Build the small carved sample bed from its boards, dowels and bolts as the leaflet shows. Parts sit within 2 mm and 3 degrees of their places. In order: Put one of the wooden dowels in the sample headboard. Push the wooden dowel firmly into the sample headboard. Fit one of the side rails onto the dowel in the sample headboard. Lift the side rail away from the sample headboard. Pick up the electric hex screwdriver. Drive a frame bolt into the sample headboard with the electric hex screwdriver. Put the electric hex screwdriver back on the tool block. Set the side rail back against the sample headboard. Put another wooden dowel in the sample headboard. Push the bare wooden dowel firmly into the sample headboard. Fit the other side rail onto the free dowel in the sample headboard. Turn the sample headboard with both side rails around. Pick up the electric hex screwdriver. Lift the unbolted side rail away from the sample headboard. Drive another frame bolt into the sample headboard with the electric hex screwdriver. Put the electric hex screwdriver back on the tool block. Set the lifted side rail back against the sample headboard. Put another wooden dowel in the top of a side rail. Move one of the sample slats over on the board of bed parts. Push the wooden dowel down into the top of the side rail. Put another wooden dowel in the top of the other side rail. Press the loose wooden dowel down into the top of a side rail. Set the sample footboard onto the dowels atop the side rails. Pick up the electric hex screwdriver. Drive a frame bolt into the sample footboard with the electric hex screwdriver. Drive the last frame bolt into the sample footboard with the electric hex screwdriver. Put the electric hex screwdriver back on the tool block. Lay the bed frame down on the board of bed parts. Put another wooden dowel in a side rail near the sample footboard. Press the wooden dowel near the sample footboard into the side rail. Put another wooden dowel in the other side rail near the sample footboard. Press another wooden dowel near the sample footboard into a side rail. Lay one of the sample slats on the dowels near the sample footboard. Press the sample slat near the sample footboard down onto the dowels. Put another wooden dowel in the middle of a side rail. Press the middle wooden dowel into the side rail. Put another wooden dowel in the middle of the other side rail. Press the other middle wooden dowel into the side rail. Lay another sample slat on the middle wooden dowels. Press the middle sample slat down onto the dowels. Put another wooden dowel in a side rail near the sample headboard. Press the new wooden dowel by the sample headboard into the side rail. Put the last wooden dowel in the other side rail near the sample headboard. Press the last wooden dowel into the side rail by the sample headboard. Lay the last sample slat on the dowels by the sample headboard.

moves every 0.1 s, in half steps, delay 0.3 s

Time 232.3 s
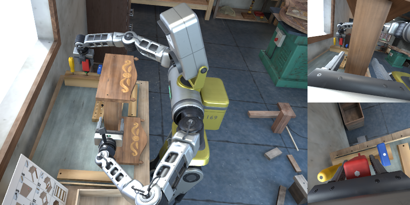C542 R421746603501592538600501494063e489679567 L476713456500500600600500500082e517687348

R500500500500500500460 L500500500500500500460
R500500500498500501490 L500500500500502500490
R500500500498500501490 L500500500500502500490
R500500500500500500490 L500500500500502500490
hold
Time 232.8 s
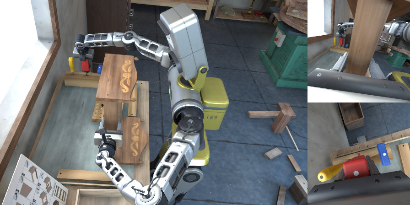C542 R421746603502592538600501494042e489679567 L476713456500500600600500500059e517687348

hold
hold
hold
R499486498
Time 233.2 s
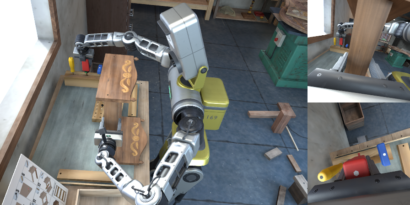C542 R421746604501593538600501494042e489679567 L476713456500501600600500500060e517687348

R499468498
R500442500
R500424500
R502414496500502500500
R504414486499506498500
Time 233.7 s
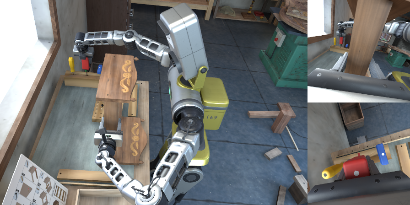C542 R421740603502593538600500495042e490675568 L476713456500501600600500500060e517687348

R517434466499518498500
R529458441500530500500
R542486415500542500500e514470512
R551506395500554500500e508476504
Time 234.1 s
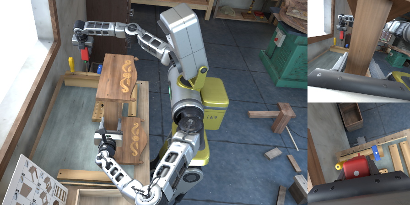C542 R423722600504593537599500488042e492666570 L476713456500501600600500500060e517687348

R554516385500560500500
R556518381499560498500
R556518381499560498500
R554520385499558498500
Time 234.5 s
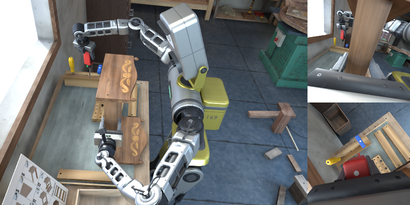C542 R435723575519593532585501447042e494661571 L476713456500500600600500500060e517687348

R545526400499550498500
R536534420499540498500
R523534448499526498500
R512528473500514500500
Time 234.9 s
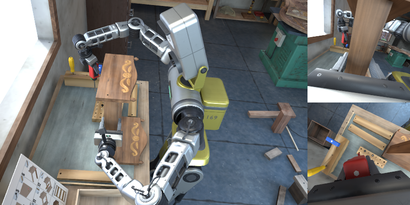C542 R445727554530593523561501420042e493662570 L476713456500500600600500500060e517687348

R504516489
hold
hold
hold
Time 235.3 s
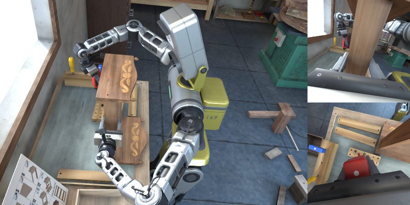C542 R448733547533593519550500413042e492664569 L476713456500501600600500500060e517687348

R505500496
R513504494
R522508492
R525510490e508498509
R522512490e505498506
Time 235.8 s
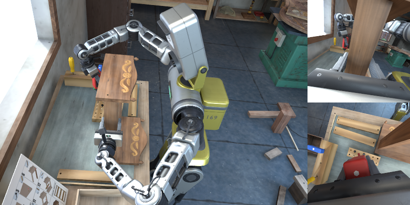C542 R450734546533593519550500413042e492664570 L476713456500501600600500500060e517687348

R518510493e505500506
R510510497e503502503
R502508499e500502500
R500506500e499500498
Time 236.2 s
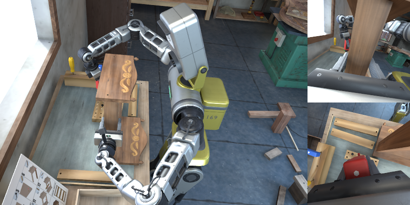C542 R454736544533593519550500413042e494664572 L476713456500500600600500500060e517687348

R500504500
R500504500
hold
R497500500
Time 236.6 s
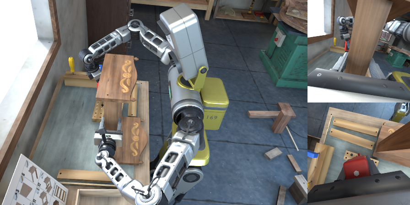C542 R455738544533593519550500413042e494665572 L476713456500500600600500500060e517687348

hold
R500500497
R502500496
R503500497
